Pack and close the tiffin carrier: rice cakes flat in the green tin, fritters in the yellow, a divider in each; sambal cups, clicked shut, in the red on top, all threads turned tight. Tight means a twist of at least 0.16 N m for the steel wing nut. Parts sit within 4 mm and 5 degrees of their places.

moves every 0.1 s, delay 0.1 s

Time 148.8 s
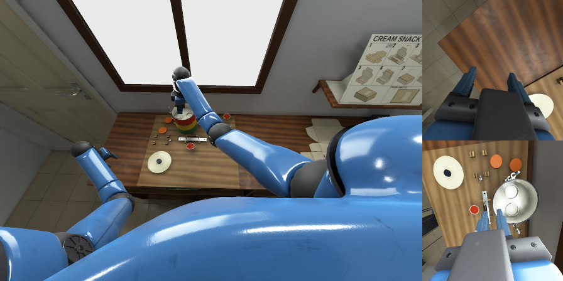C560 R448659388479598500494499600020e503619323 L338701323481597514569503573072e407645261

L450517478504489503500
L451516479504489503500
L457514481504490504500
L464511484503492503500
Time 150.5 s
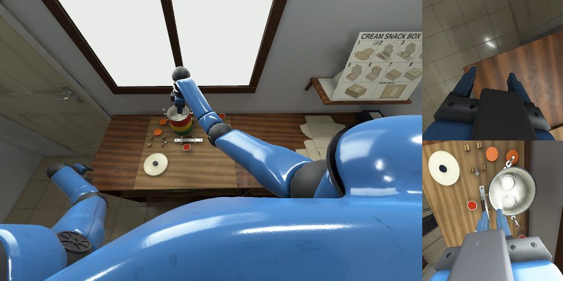C560 R449659389479598500494498600020e505619323 L307713309471594517549499587072e392637261

B499482440
B499480433
B498479428
B498479427
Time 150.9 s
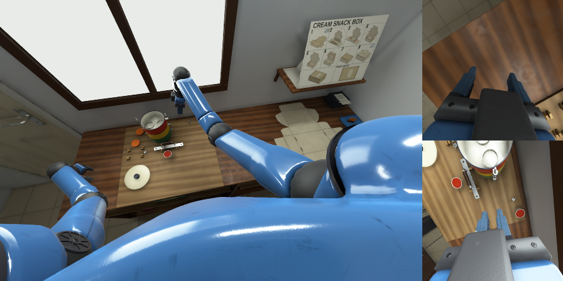C560 R448659388479598500494499600020e503619322 L306713309470594517549500587072e391637260

B498479429
B498480432
B498482438
B499485448
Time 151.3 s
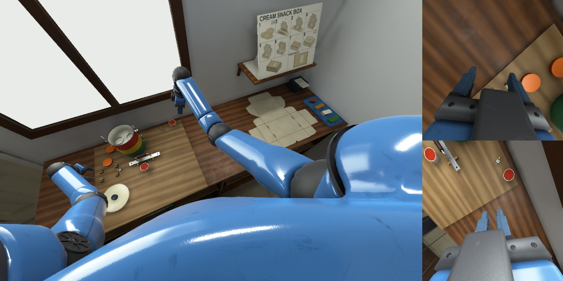C560 R448659388479598500494499600020e503619322 L306712309470594517549500587072e390637260

B499488459
B500492471
B500496485
hold
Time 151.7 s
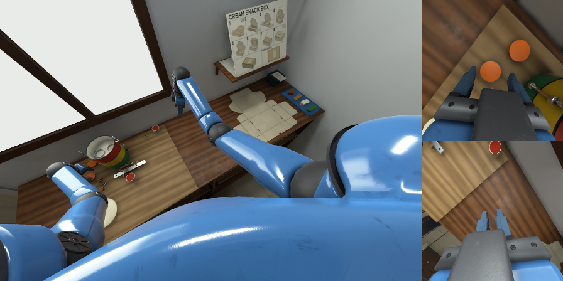C560 R448659388478598500494499600020e502619322 L305712309470594517549500587072e390637260

hold
hold
hold
hold
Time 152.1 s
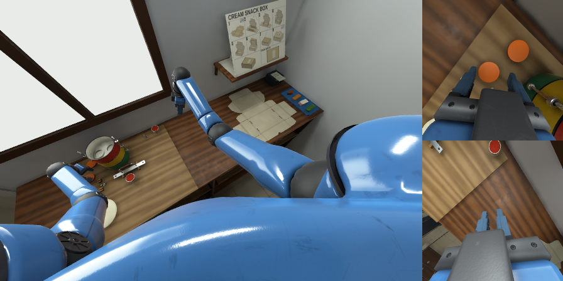C560 R449659388479598500494499600020e504619323 L306713309470594517549499587072e391637261

L501500500
L500504498500499500500
L498510496500498500500
L497515496500498500500
